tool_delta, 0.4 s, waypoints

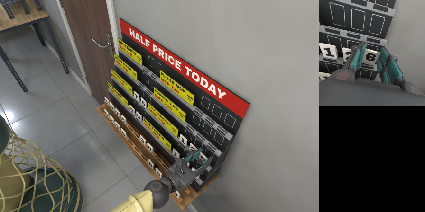R 158 753 403, 75 17 64, 64 7 -77, 39. Base. Camera 989, 0 74 67, 100 1 0

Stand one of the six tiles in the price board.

R496501503499493497491 B500500500
